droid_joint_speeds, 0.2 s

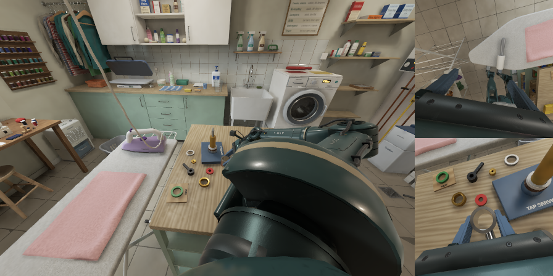R joints 95 118 -121 93 -49 46 -77, 276 -576 80, 57 30 -77, 45 -89 -2, 48. L joints -24 136 37 89 131 -94 25, 436 321 427, 0 0 -100, 0 -100 0, 110. Torso joints 479. Base. Head -58 33. Camera 76 -76 567, 44 -71 -55, -85 -53 0

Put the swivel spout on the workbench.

[0.96, 0.00, -1.04, -0.70, 0.67, 0.46, -1.30, 0.65, 0.00, 0.00, 0.00, 0.00, 0.00, 0.00, 0.00, 0.00, 0.001, 0.000, 0.000, 0.00, 0.00, 0.00]
